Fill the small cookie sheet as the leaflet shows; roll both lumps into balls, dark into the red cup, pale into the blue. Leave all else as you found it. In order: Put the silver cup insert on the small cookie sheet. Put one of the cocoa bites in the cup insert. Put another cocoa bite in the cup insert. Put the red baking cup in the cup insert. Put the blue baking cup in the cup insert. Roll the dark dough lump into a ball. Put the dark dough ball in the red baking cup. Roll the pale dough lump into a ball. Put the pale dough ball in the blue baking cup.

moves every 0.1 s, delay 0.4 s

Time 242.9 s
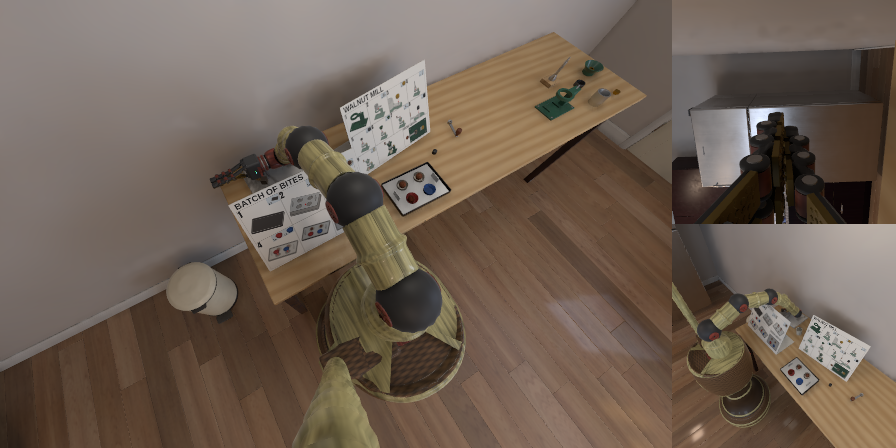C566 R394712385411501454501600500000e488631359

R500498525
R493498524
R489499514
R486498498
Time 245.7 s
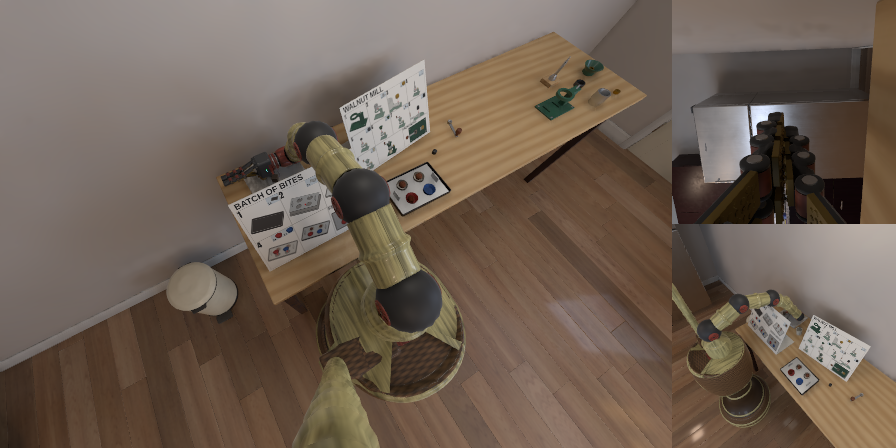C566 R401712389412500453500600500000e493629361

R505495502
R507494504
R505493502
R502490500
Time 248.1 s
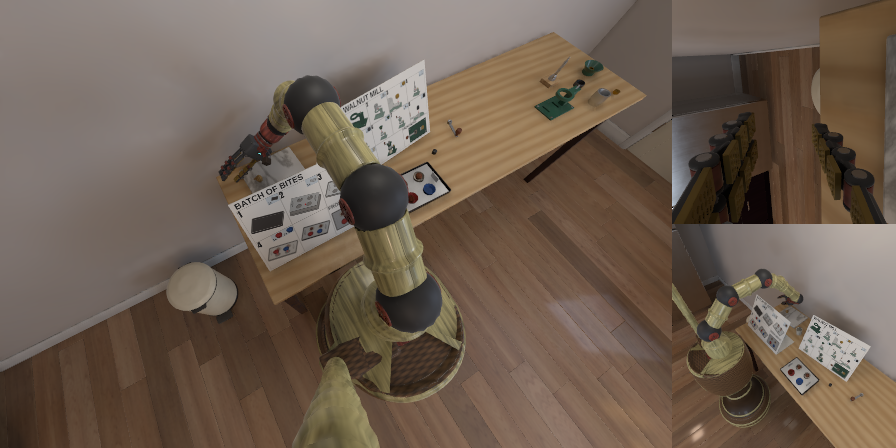C566 R408708392428559463553581527050e494593352

R514502506509500482500
R514502507509500482500
R515503506509500483500
R515503506510500483500
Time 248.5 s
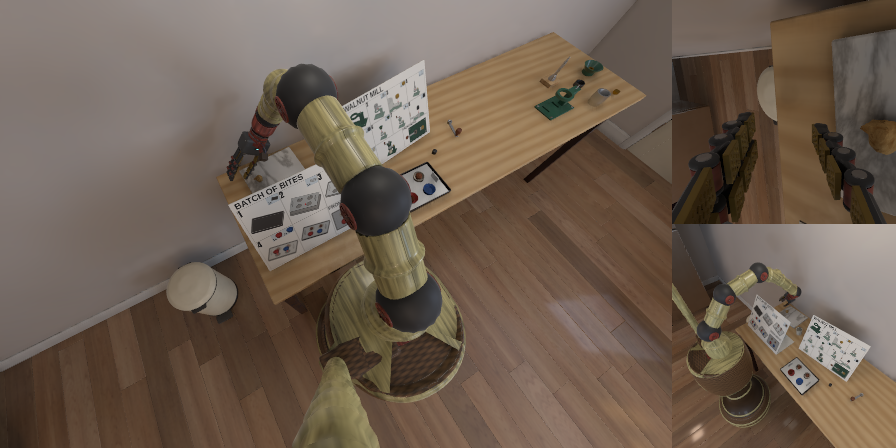C566 R414710395446580472571561536050e493584348

R515502506510499482500
R515502506509500482500
R514502506509500483500
R513502505508500485500
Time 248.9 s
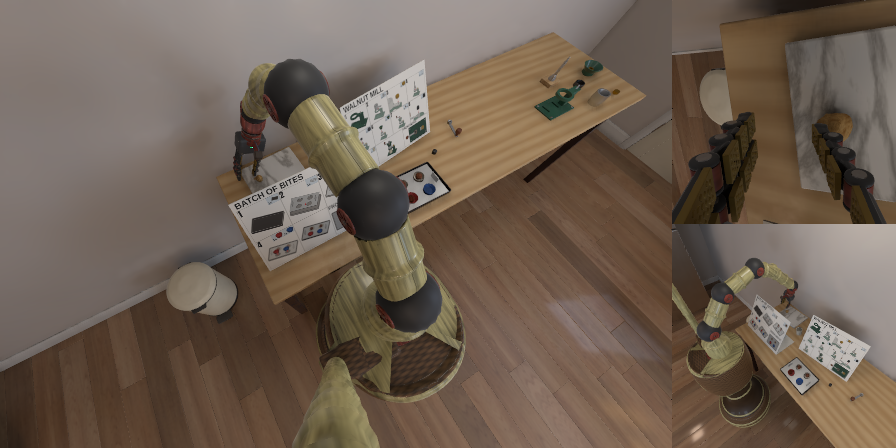C566 R420711398468593483583536543050e489579343

R510500504506500489500
R507500502503500493500
R503499500
hold
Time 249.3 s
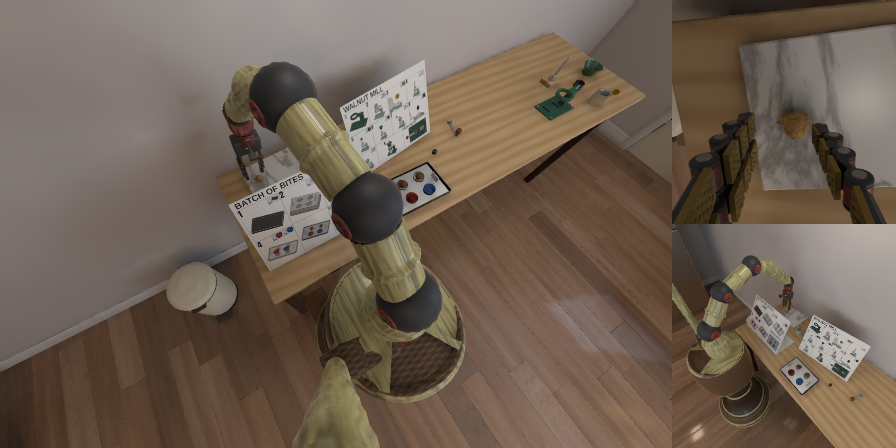C566 R426713401492600496588509546050e484577339

hold
hold
hold
R502499498
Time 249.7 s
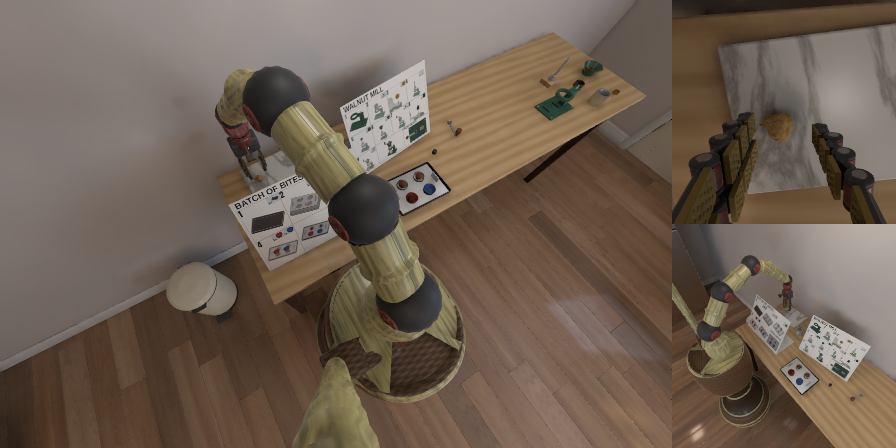C566 R428713403500600500588500547050e481578338

hold
hold
R501498499
hold
hold
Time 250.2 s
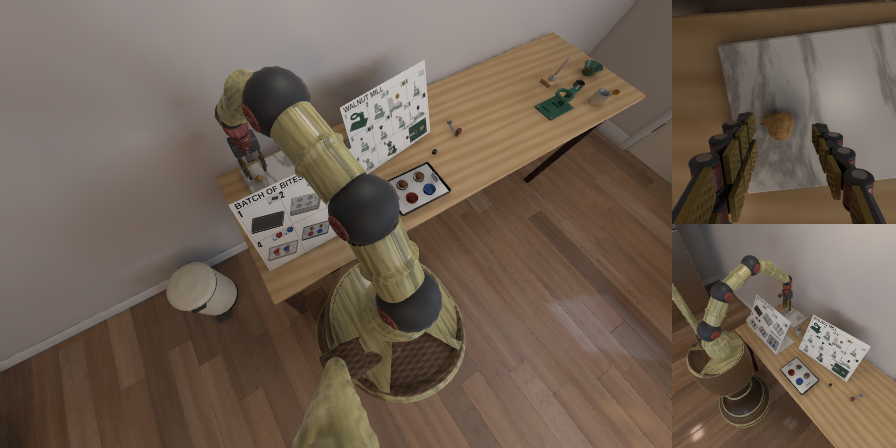C566 R428713402500600500588500547050e481578338

R497497498498500505460
R493496495495500510460
R490496493493500513460
R487496492492500515500
R486496492491500517500
R485495491490500518460
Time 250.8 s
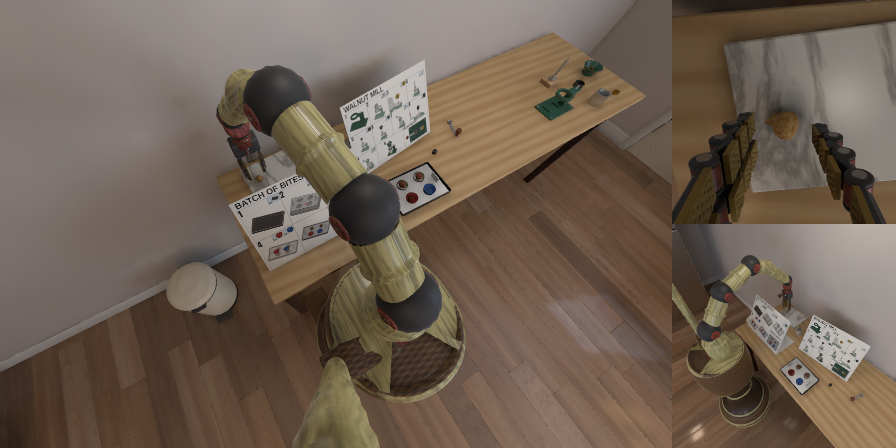C566 R426713401496600498588505547050e482578338

R486495491490500519463
R486495491490500519500
R486495492491500518500
R485496492491500518500
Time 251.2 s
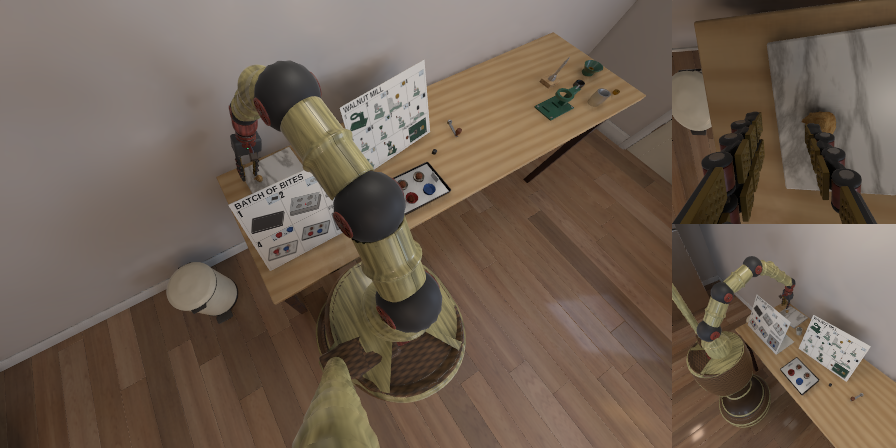C566 R420712398475596487585529544033e486578341

R485495492490500518500
R486495491490500518500
R486494492491500519500
R487495492491500519500
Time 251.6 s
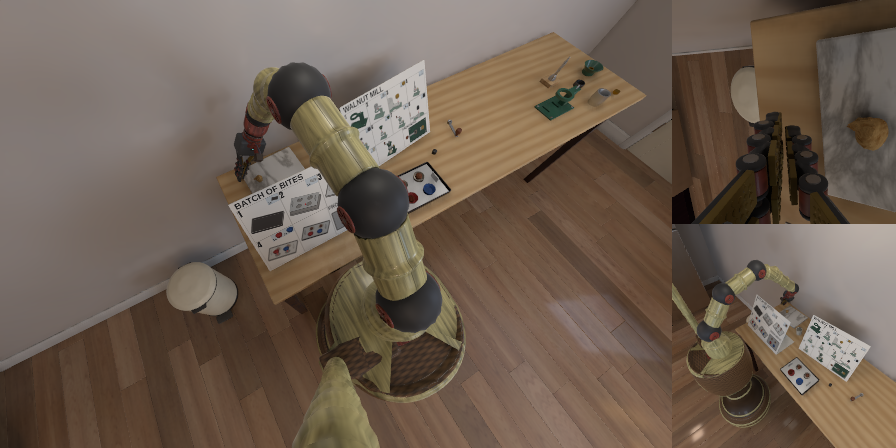C566 R414711395454585476576552540002e490582345

R486495491490500518500
R486495491490500518500
R486494492490500518500
R487495491491500518500
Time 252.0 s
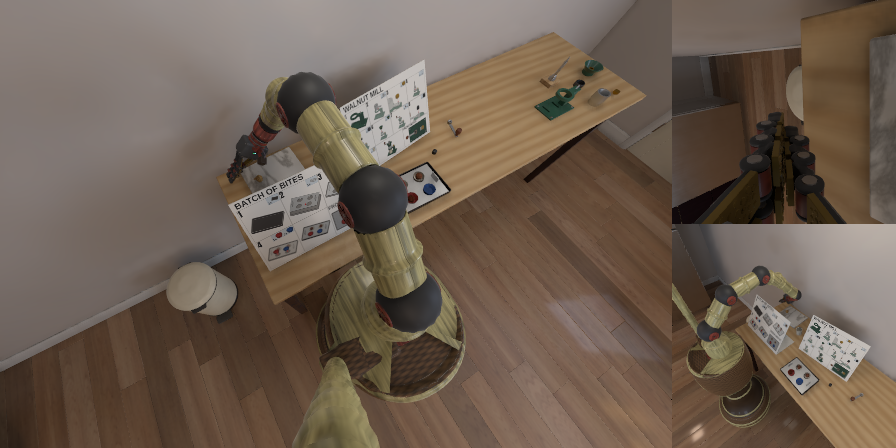C566 R407710392434567466559574531000e492589350

R487495491491500519500
R487495491490500519500
R487496491490500518500
R487498492491500517500
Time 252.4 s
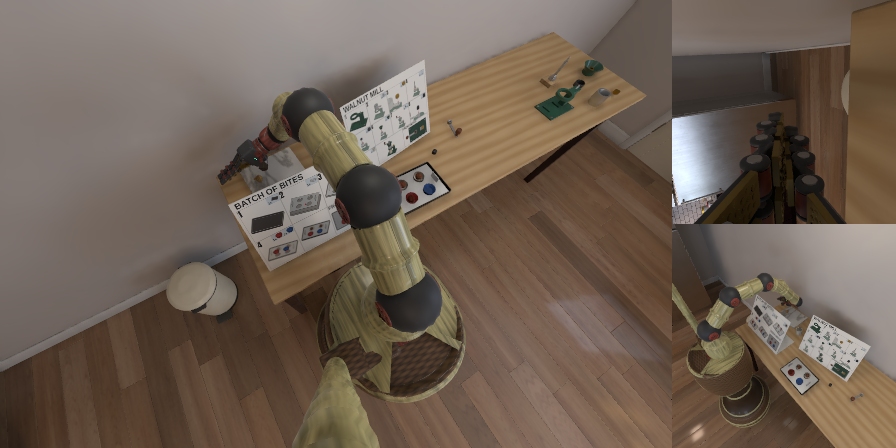C566 R400708388419540457536592518000e492601354

R490503493493500514500
R493507494495501509500
R497505496497501505500
hold
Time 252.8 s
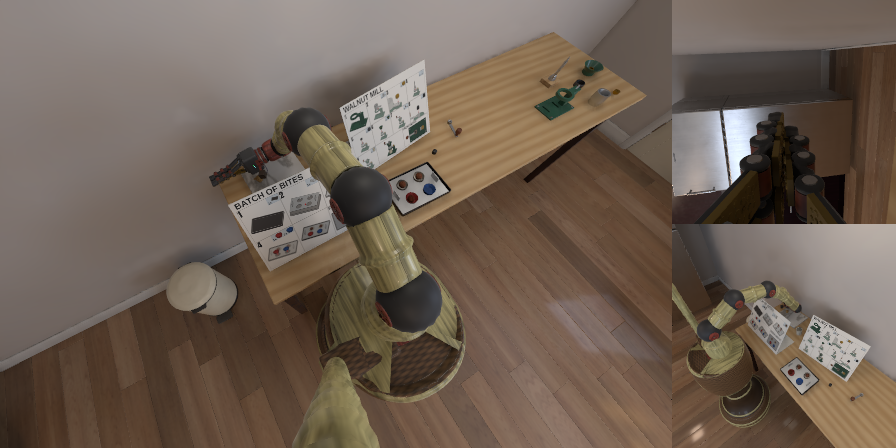C566 R393707385412513454511599506000e489615357

R501498498
hold
R501498499
hold
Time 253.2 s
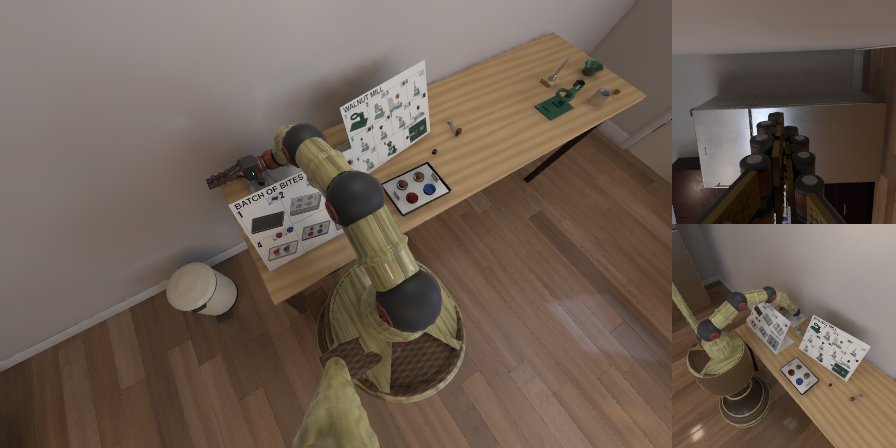C566 R390709383411500454500600500000e487627357

R501497501
hold
hold
hold
R502501499
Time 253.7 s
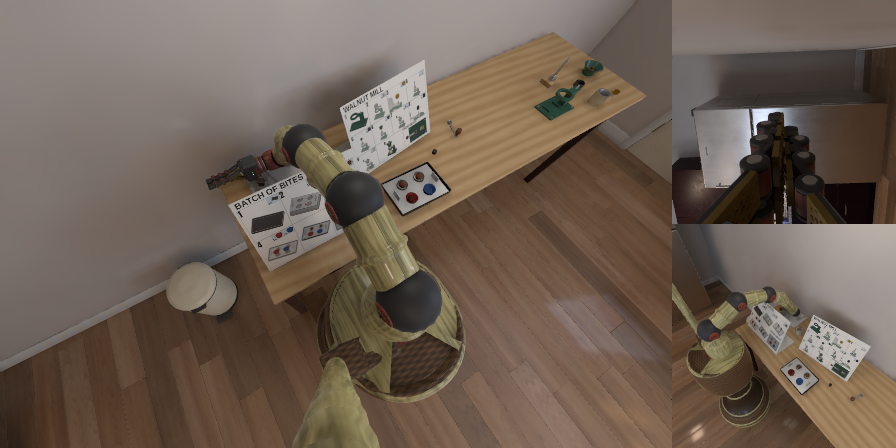C566 R390709383411500454500600500000e486627357

R502505498501499500500
R502506498
R502504499500500500500
R506501500
R511499501
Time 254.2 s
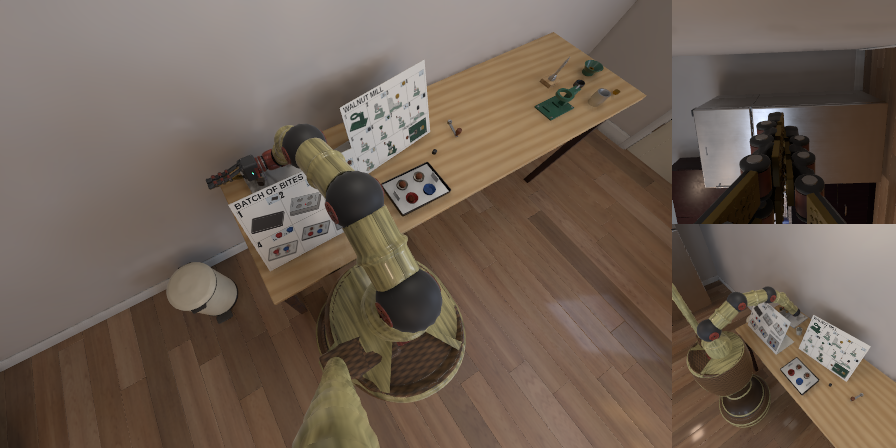C566 R390710383411500454500600500000e486628357

R514497502
R514498502
R513499502
R513499501
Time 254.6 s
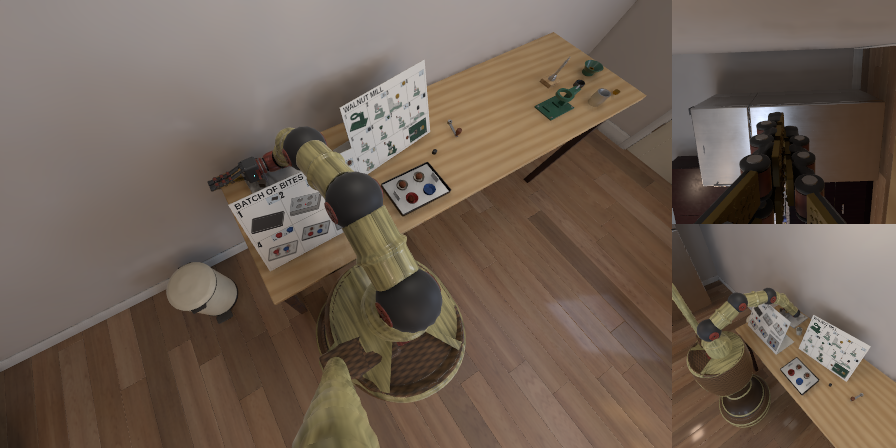C566 R391712383412500453500600500000e487630358

R513498501
R512498501
R511498501
R509498501
